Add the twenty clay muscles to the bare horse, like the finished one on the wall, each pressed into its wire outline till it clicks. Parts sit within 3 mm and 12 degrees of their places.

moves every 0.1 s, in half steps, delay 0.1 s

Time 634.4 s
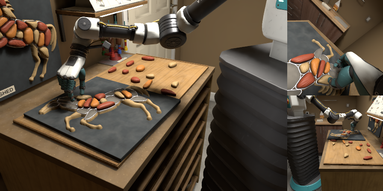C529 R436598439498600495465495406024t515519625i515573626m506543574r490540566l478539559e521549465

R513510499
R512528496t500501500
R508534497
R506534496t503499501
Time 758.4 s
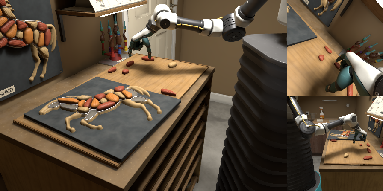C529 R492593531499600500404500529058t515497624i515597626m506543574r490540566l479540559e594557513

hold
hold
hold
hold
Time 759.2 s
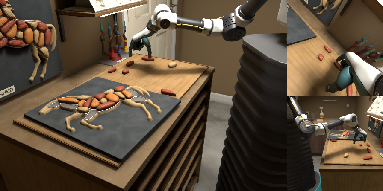C529 R491594531500600500404500529058t515497624i515597626m506543574r490540566l479540559e594557513

hold
R506496513
R510494530
R519494557
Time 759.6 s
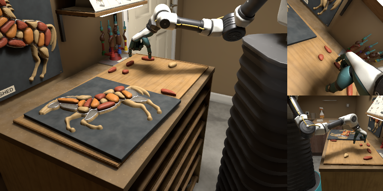C529 R491594532500600500404500529058t515497624i515597626m506543574r490540566l479540559e594557514

R526498577
R533504597
R534512601
R532518596
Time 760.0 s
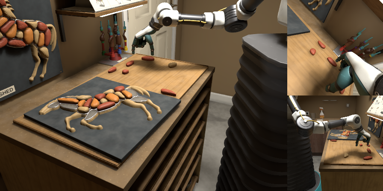C529 R496594545500600500404500529058t515497624i515597626m506543574r490540566l479540559e598548523

R528524584
R522524566
R517522551
R511516532
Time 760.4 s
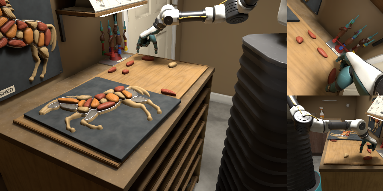C529 R501599562500600499404500529058t515497624i515597626m506543574r490540566l479540559e600542529

R507512516
R503508503
hold
hold
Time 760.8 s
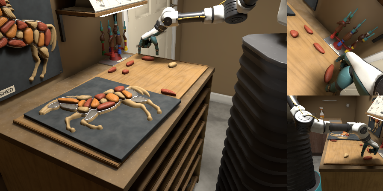C529 R502602567500600500404500529058t515497624i515597626m506543574r490540566l479540559e599542528

hold
R500506496
R500516496501502498500
R500524496
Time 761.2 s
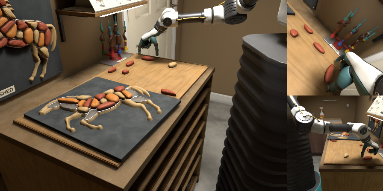C529 R502603567500600500404500529058t515497624i515597626m506543574r490540566l479540559e599542528

R500524496
R500520496
R501514496
R501504498
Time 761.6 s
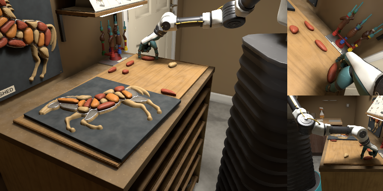C529 R502608567501600500404501530058t515497624i515597626m506543574r490540566l479540559e596546525

R501500498
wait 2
Rt500506500i500495500
Rt500502500i500499500
Rt500507501i500494501m500500499r500500499l500500499
Rt500505500i500496500m500501500r500500501l500499500
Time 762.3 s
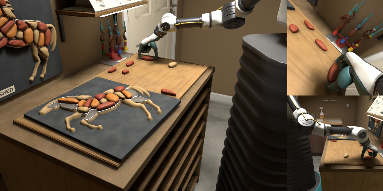C529 R502609567501600500405501530053t515500624i515593626m506543574r490540566l479540559e596546524

Rt500504500i500497500
Rt500502499i500499499m500500501r500500501l500500501
Rt500501500i500499500r500500499
Rt500506501i500494501m500500497r500500497l500501498
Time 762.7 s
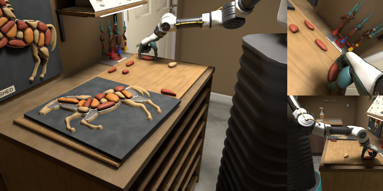C529 R502609567501600500404501530048t515504624i515591626m506544574r490540566l479539559e596546524

R501494498t500507501i500493501m500500497l501500497
R501484498t500509500i500491500m500500497r500500497l501501497
R501472498m500500497r500500497l501501498
R501460496m500500497r500500497l500500498
